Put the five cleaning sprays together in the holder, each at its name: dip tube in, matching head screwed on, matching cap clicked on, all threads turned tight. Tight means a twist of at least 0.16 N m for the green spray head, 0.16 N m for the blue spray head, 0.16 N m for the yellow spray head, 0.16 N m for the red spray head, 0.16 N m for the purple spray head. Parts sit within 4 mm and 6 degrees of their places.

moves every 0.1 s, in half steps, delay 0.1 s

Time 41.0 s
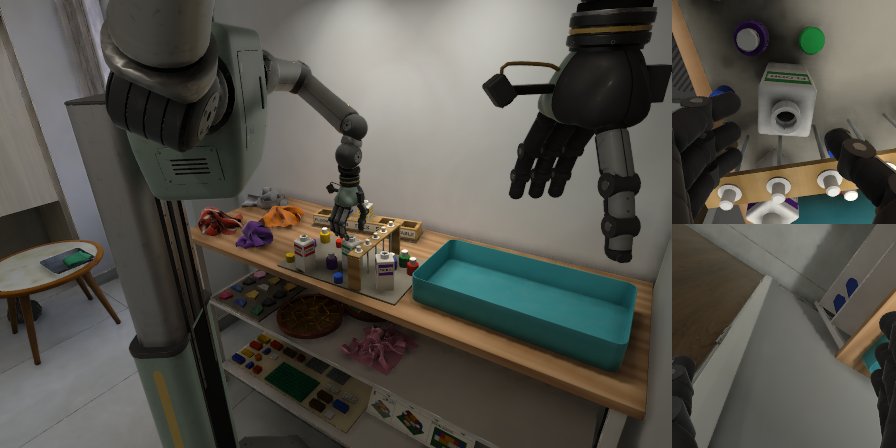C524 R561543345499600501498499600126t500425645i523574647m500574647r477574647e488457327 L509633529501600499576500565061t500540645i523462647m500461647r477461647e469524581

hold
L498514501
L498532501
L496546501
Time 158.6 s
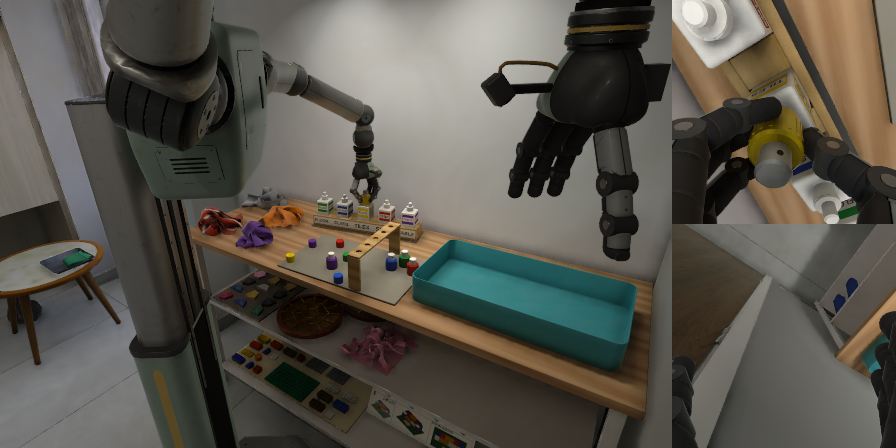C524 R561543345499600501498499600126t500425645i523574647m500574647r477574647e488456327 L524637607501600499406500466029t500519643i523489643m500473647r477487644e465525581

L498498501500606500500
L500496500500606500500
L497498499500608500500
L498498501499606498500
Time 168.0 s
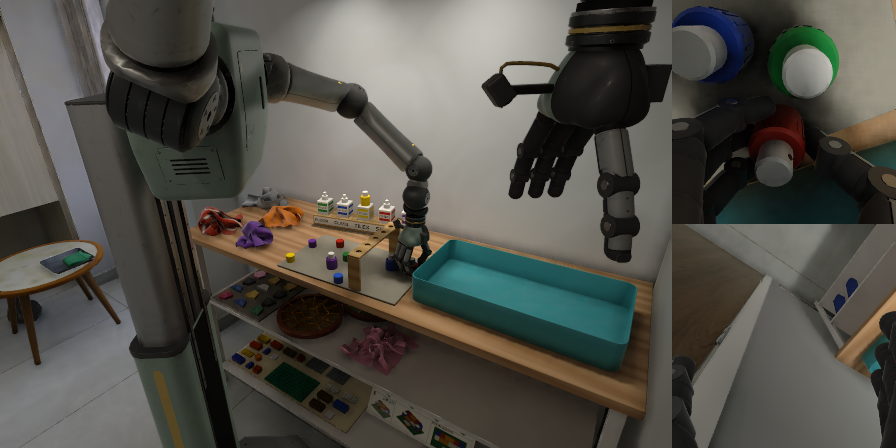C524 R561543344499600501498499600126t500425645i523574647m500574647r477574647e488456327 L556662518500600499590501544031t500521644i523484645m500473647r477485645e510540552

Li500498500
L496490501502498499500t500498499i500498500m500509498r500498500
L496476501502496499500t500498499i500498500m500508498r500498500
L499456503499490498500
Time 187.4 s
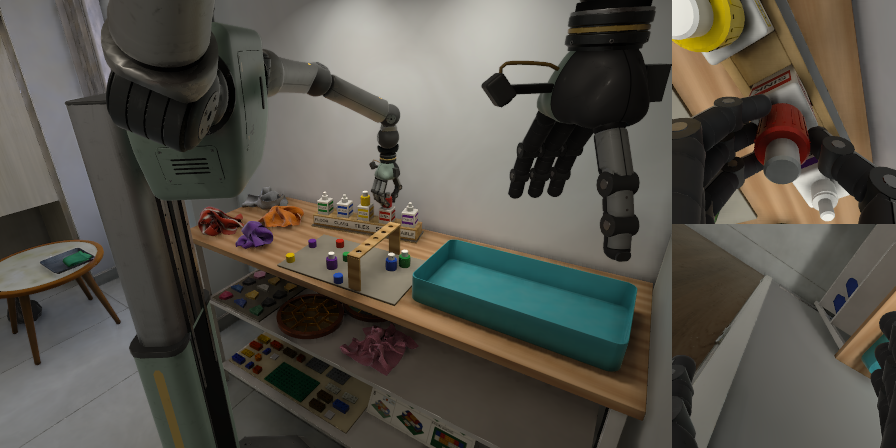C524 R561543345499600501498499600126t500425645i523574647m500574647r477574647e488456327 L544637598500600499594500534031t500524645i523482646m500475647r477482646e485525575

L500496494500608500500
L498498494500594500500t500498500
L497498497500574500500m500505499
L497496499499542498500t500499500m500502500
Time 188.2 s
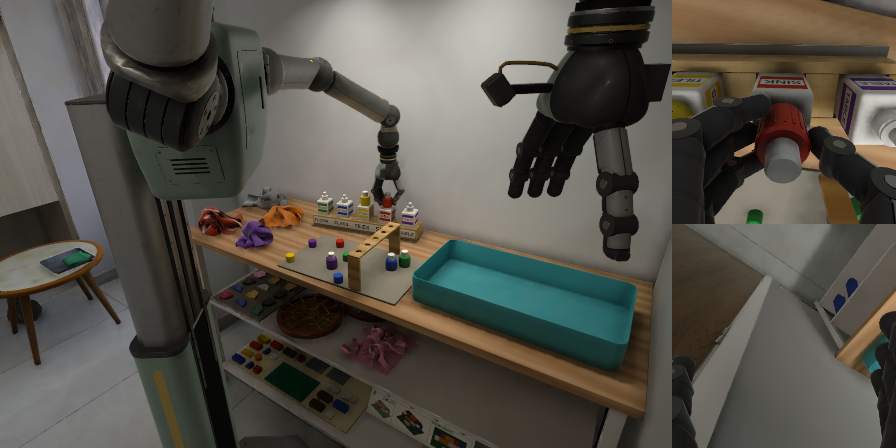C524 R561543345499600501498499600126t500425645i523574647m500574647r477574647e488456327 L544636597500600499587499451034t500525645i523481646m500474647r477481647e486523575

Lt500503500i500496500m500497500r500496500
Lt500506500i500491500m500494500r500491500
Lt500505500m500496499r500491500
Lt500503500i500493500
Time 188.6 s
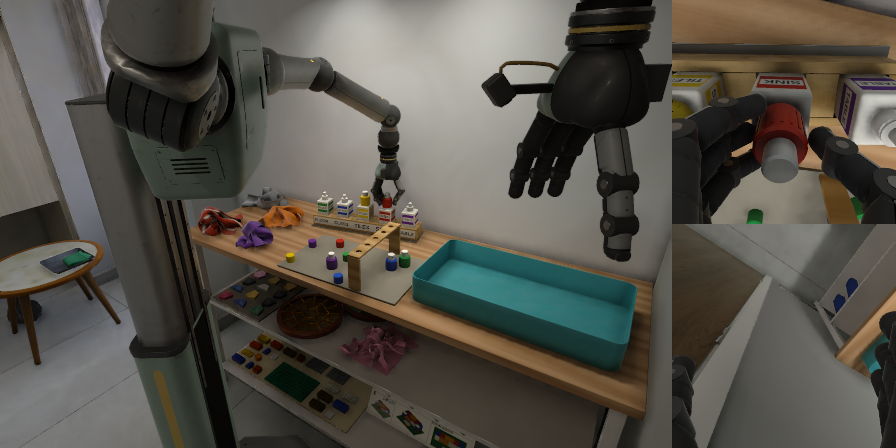C524 R561543345499600501498499600126t500425645i523574647m500574647r477574647e488456327 L545636597500600499587499451041t500529645i523476646m500470648r477476647e486523575

Lm500500499
Lm500502500
hold
hold
L496498499500472500500
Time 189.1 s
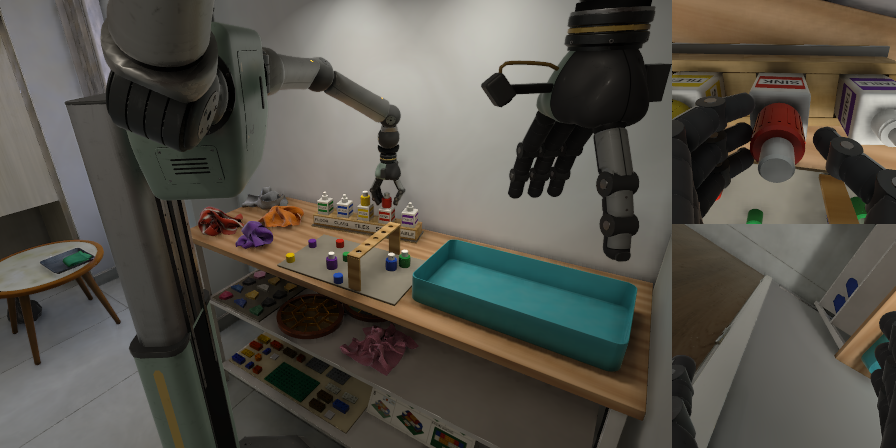C524 R561543345499600501498499600126t500425645i523574647m500574647r477574647e488456327 L545636597500600499587499451043t500531645i523471646m500470647r477471647e486523575

L494498500500440500500
L494500500500416500500
L496498499500402500500
L497498499503392501500
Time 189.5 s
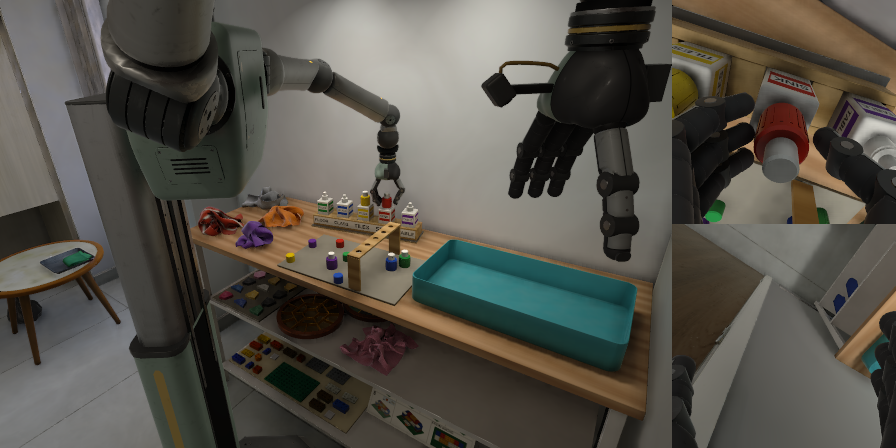C524 R561543345499600501498499600126t500425645i523574647m500574647r477574647e488456327 L544637598500600498600500496042t500531645i523471646m500471647r477471647e484525575

L497498497501392502500
L499498496500392500500
L497496499502392499500
L497496499502392499500
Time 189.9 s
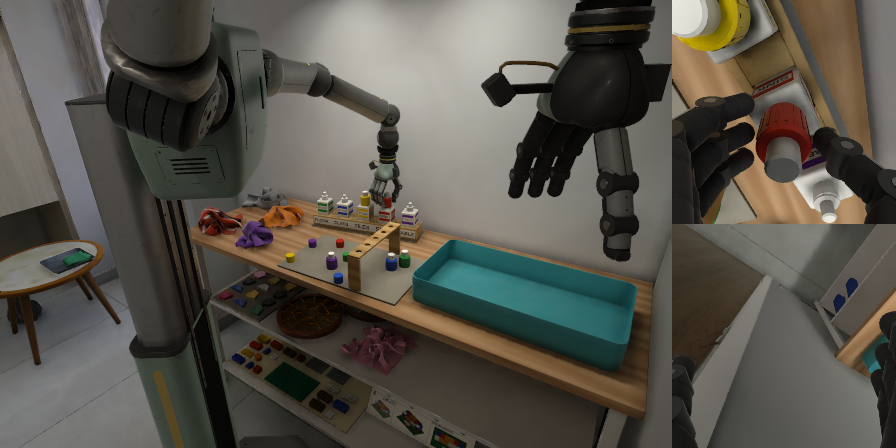C524 R561543345499600501498499600126t500425645i523574647m500574647r477574647e488456327 L544637598500600498578501562042t500531645i523471646m500471647r477471647e483527575

L496498499500392500500
L496498499500392500500
L497498499500392500500e503506497
L497498497500390500500
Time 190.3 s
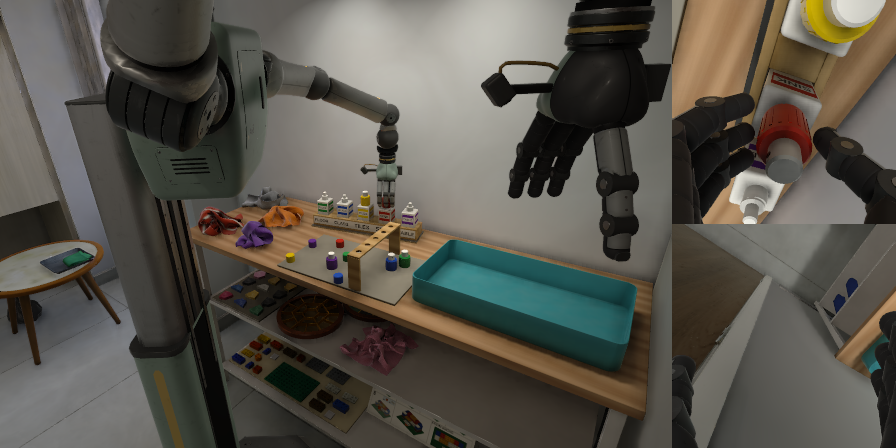C524 R561543345499600501498499600126t500425645i523574647m500574647r477574647e488456327 L544636598500600499500501600042t500531645i523471646m500471647r477471647e482529576

L499496496500390500500
L497498497501392502500
L497498499501394502500
L497498497500394500500
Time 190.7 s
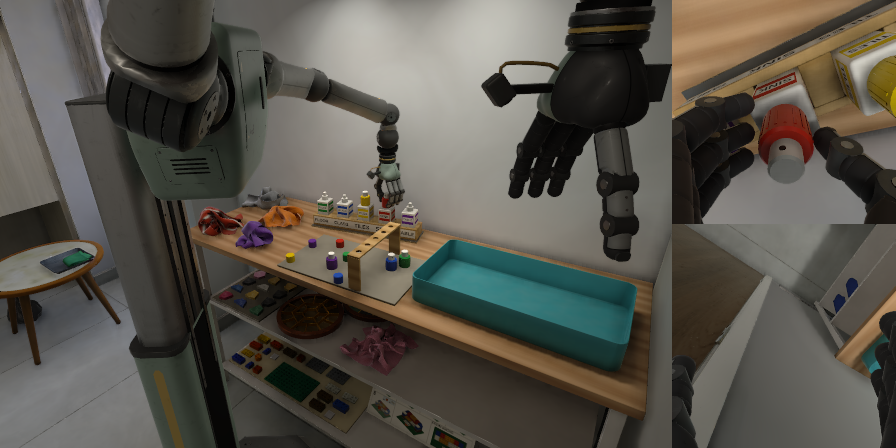C524 R561543345499600501498499600126t500425645i523574647m500574647r477574647e488456327 L544637598500600499427501568042t500531645i523471646m500471647r477471647e482531575

L497496497502392499500
L495498497502390499500e500504500
L497498499500392500500
L499496498500392500500
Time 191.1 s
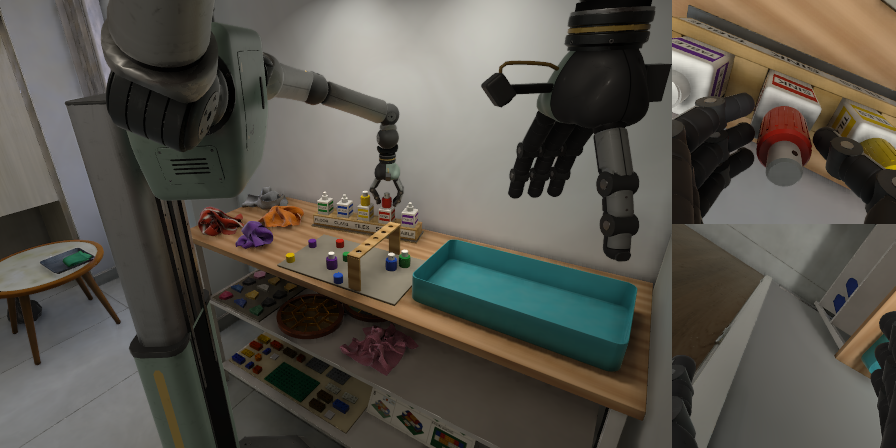C524 R561543345499600501498499600126t500425645i523574647m500574647r477574647e488456327 L544637598500600499400500495042t500531645i523471646m500471647r477471647e481532576

L497498497500394500500t500498500i500501500m500502500r500502500
L497498497502408499500t500495500i500505500m500505500r500505500
L497496499500428500500m500505500
L497496497500460500500t500494500m500505500r500505500
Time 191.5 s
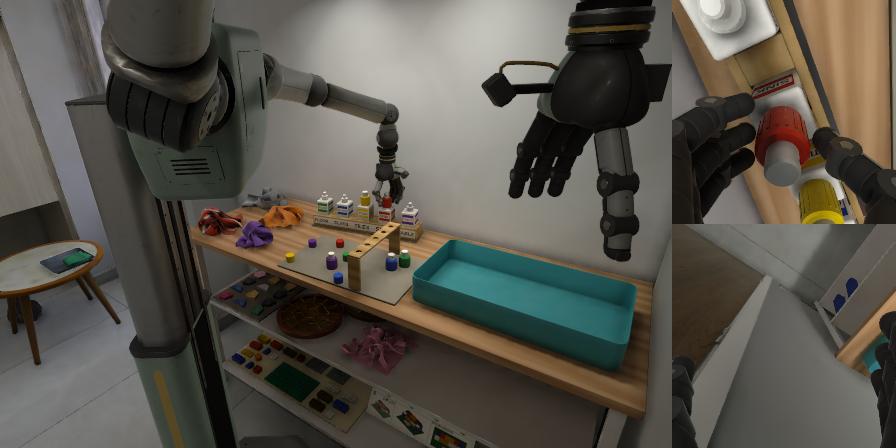C524 R561543345499600501498499600126t500425645i523574647m500574647r477574647e488456327 L544637598500600499424499435039t500529645i523472646m500472647r477472647e480534576

L496498495500490500500t500495500i500505500m500505500r500505500
L496498495500526500500t500497499i500501500m500502499r500501499
L495498497500556500500t500492497i500503499m500505498r500503499
L496498499500582500500t500488495i500504498m500508497r500504498
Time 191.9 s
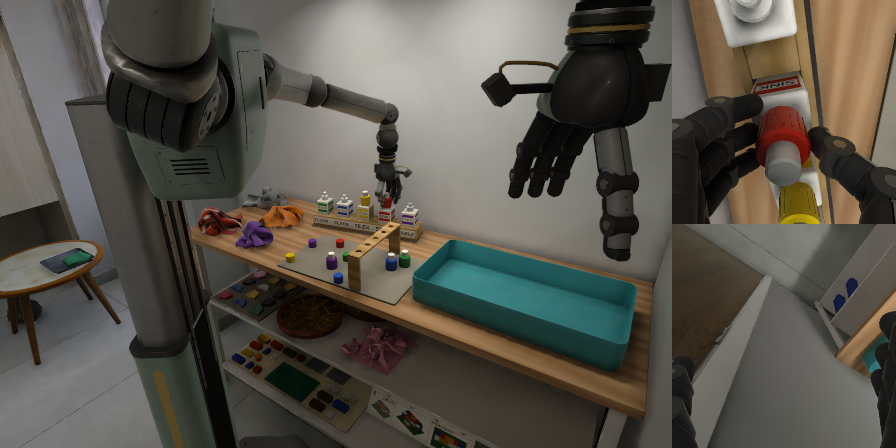C524 R561543345499600501498499600126t500425645i523574647m500574647r477574647e488456327 L544636597500600499427499432033t500525645i523477646m500475647r477478646e480534576

L497498499499600498500t500490497i500503499m500508498
L498498501499608498500t500496499i500501500m500508499r500501500e510488499
L496496501500610500500t500496499m500509498
L498496501500610500500t500495499i500501500m500510498r500501500
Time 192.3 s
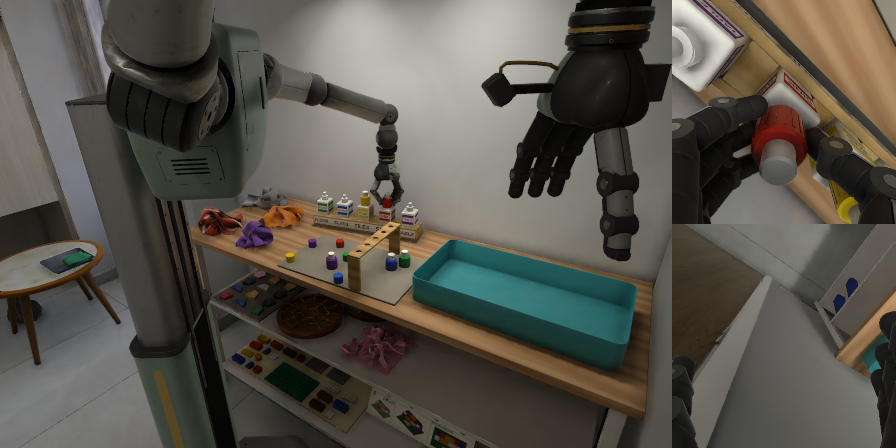C524 R561543345499600501498499600126t500425645i523574647m500574647r477574647e488456327 L543637598500600499401500488031t500522644i523480645m500474647r477481645e480532576

L499498498500608500500t500492498i500502500m500511498r500502500
L500498500500608500500t500491497i500503499m500511497r500503499
L500498500500608500500t500489496i500503499m500512496r500503499
L499498498500608500500t500491497i500501500m500511497r500502500
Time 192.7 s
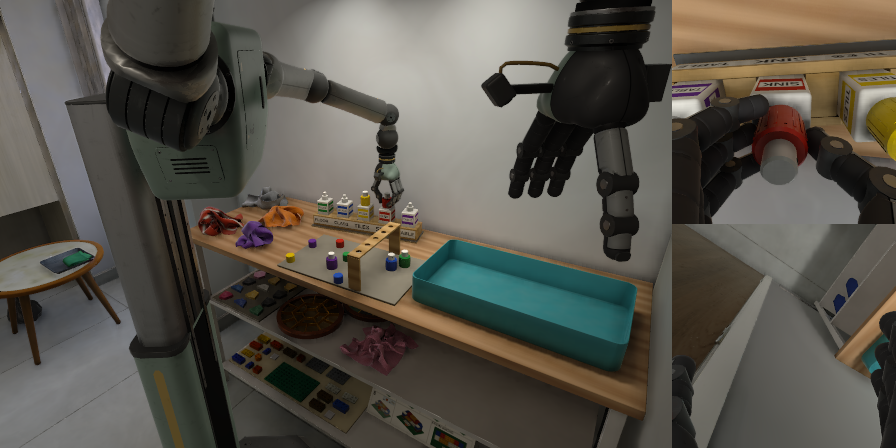C524 R561543345499600501498499600126t500425645i523574647m500574647r477574647e488456327 L544637598500600499423501564030t500522644i523481645m500474647r477482645e481531576

L499496498500610500500t500490497i500501500m500512497
L499496498500610500500t500489497i500502500m500514497r500502500
L499498498499608498500m500514496e512488498
L499498498499608498500t500489497i500503500m500516496r500502500
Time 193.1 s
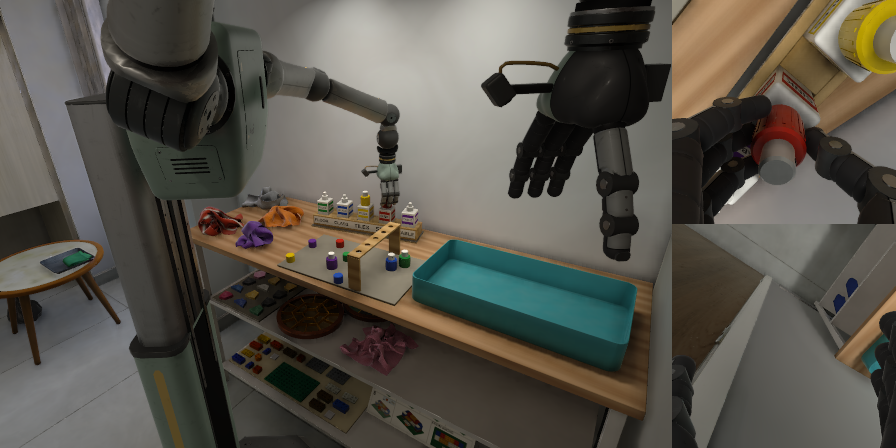C524 R561543345499600501498499600126t500425645i523574647m500574647r477574647e488456327 L544637598500600499504501600030t500521644i523483645m500473647r477484645e483529575

L499498498500606500500t500491497i500501500m500513497
L501498496500608500500t500496499i500498501m500510498r500498501
L501498496500610500500t500499500i500496501m500509498r500496501
L501498496500608500500i500495501
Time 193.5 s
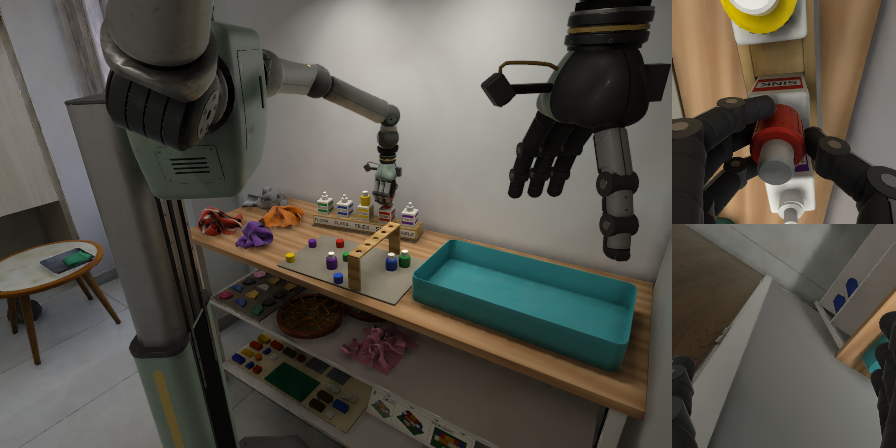C524 R561543345499600501498499600126t500425645i523574647m500574647r477574647e488456327 L544637598500600499574501567030t500521644i523484645m500473647r477484645e484527575

L498498494500608500500t500499500m500508498r500497501
L498498494499608498500m500509498
L497498497499606498500t500495499i500501500m500510498r500500499e508484498
L497498497500592500500t500493498m500511497r500501499
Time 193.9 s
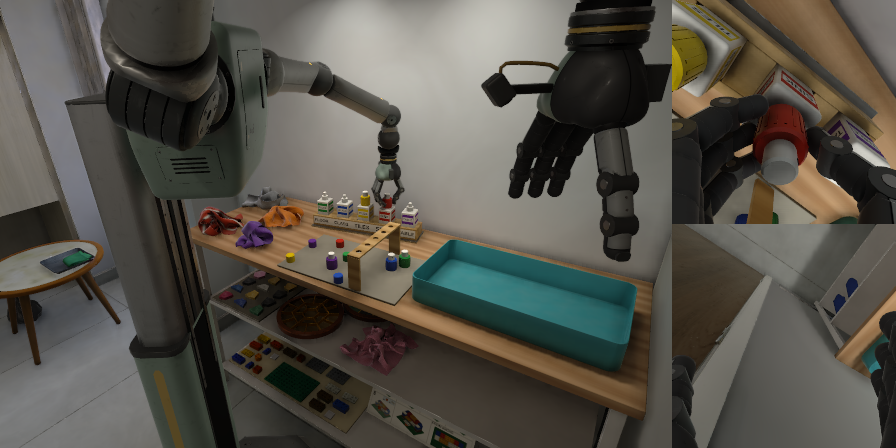C524 R561543345499600501498499600126t500425645i523574647m500574647r477574647e488456327 L545637598500600499600499493031t500523645i523480646m500474647r477481646e485524575

L499498496500572500500t500495499m500508499
L499498496500542500500t500498500i500499500m500502500r500500501
Lt500501500m500499500r500499501
Li500498500r500498501
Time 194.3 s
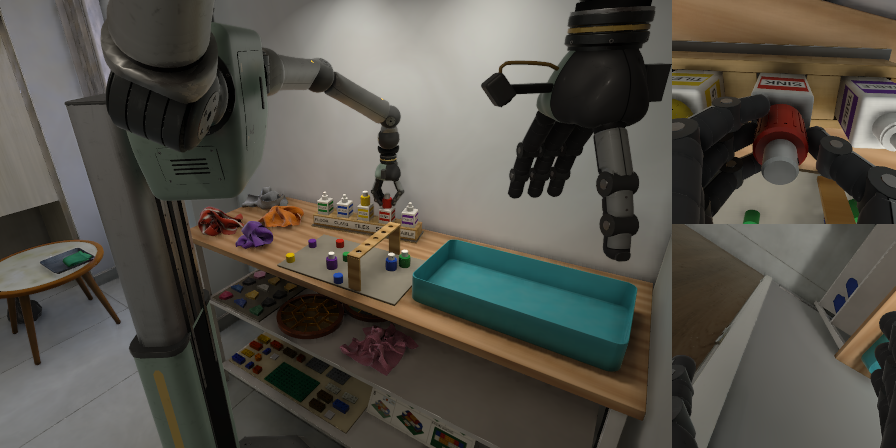C524 R561543345499600501498499600126t500425645i523574647m500574647r477574647e488456327 L544637597500600499588499452031t500523645i523481646m500474648r477482645e486523575

Lt500502500i500498500m500500499r500498500
Lt500502500i500497500m500499500r500497500
L497496499t500504500i500496500m500497500r500496500
Lt500506500i500493501m500494500r500492501
Lm500496500
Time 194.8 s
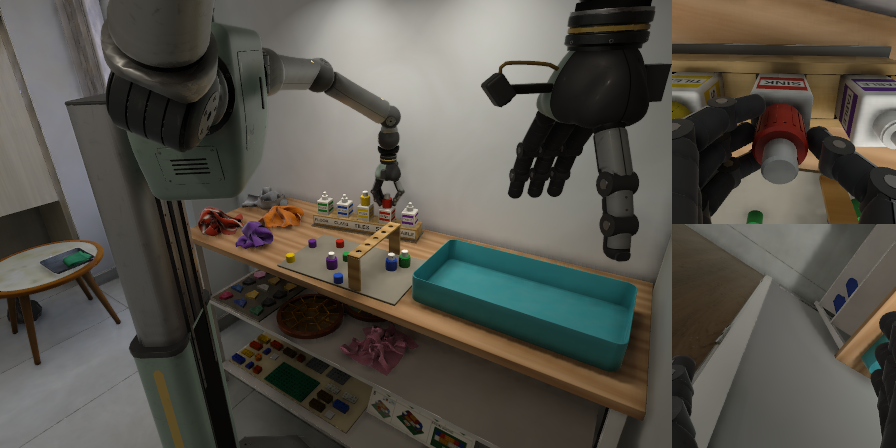C524 R561543345499600501498499600126t500425645i523574647m500574647r477574647e488456327 L545637597500600499587499451036t500525645i523478646m500472647r477479646e486523575

Lm500498499r500494500
Lt500502500i500497500m500501499
Lm500502500
Lm500502500
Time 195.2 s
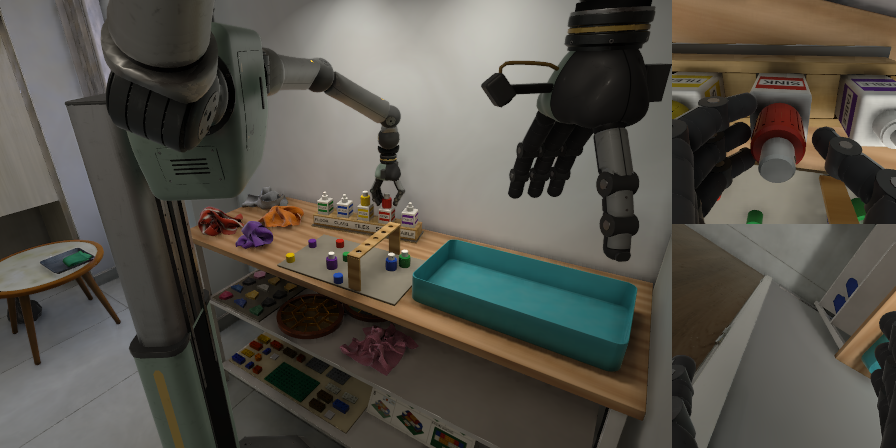C524 R561543345499600501498499600126t500425645i523574647m500574647r477574647e488456327 L545637597500600499587499451043t500530645i523471646m500470647r477471646e486523575

hold
hold
L496498499500472500500
L496498499500442500500
L494498500500418500500
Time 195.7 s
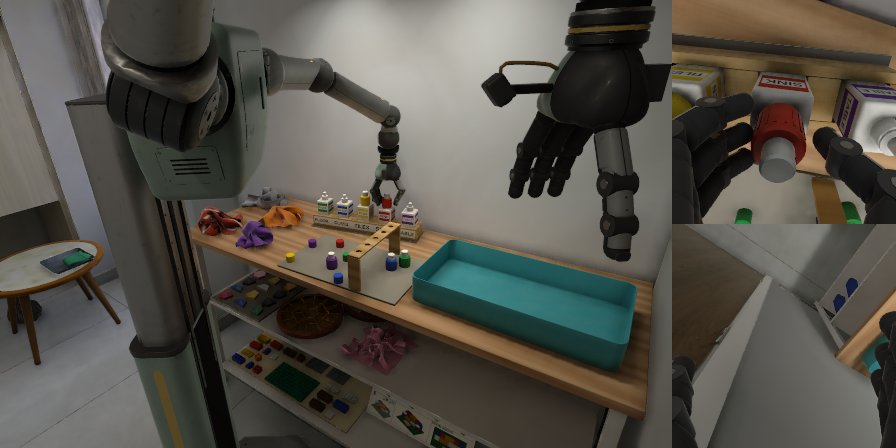C524 R561543345499600501498499600126t500425645i523574647m500574647r477574647e488456327 L544637598500600499593500464043t500530645i523471646m500470647r477471646e486523575

L496498499500402500500
L497498499502396499500
L497498499502394499500
L497498499500394500500
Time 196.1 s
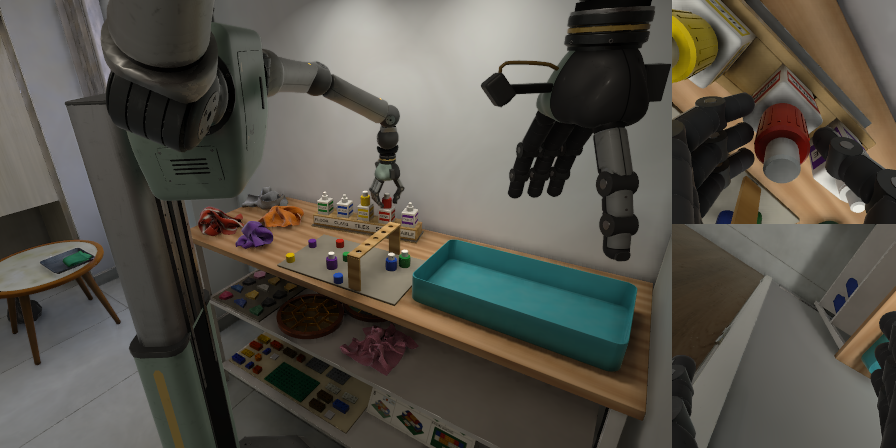C524 R561543345499600501498499600126t500425645i523574647m500574647r477574647e488456327 L544637598501600499590500544043t500530645i523471646m500470647r477471646e483526576

L497498499500394500500
L497498497501394502500
L497496497500392500500e504506499
L497496497500392500500
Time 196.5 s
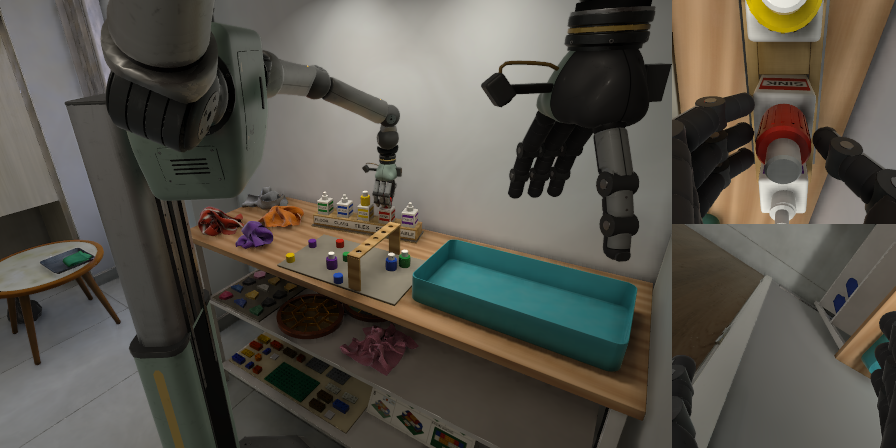C524 R561543345499600501498499600126t500425645i523574647m500574647r477574647e488456327 L544637598500600499531501595043t500530645i523471646m500470647r477471646e483528576

L497496499500394500500
L497498499500396500500
L497498499500396500500
L497498499501392502500
